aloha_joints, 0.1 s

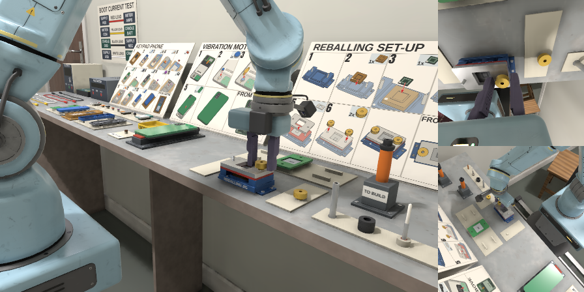R joints 12 24 -24 122 5 43 115, 413 -212 53, 1 0 -100, 11 -99 0, 29. Torso joints 412. Camera -29 -548 237, 66 70 -27, 73 -69 2
[0.206, 0.413, -0.418, 2.127, 0.087, 0.748, 2.015, 0.40, 0.412]

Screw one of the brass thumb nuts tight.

[0.301, 0.406, -0.287, 2.109, 0.004, 0.751, 1.620, 0.40, 0.412]
